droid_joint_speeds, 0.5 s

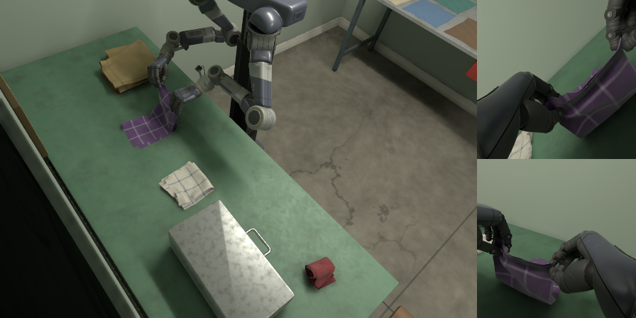R joints 22 -32 -6 122 66 -52 -48, 369 -92 944, 36 58 -73, 86 10 50, 0, tips 16 47 121, 22 60 125, 4 53 123, -13 52 122, -27 54 110. L joints 50 50 -133 123 -29 -80 88, 389 53 924, 43 -5 -90, -88 21 -43, 0, tips 18 -47 121, 23 -60 126, 4 -53 124, -12 -52 122, -28 -53 109. Torso joints 636. Base. Camera 946 981 2041, -44 -40 -80, -76 64 10

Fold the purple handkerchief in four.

[-0.17, -0.28, 0.20, -0.13, 0.51, 0.10, -0.61, 1.00, 0.000, 0.000, 0.000, 0.000, 0.000, 0.000, 0.000, 0.000, 0.000, 0.000, 0.000, 0.000, 0.000, 0.000, 0.000, 0.01, -0.09, -0.42, -0.09, -0.38, -0.17, 0.29, 1.00, 0.000, 0.000, 0.000, 0.000, 0.000, 0.000, 0.000, 0.000, 0.000, 0.000, 0.000, 0.000, 0.000, 0.000, 0.000, 0.002, 0.000, 0.000, 0.000]
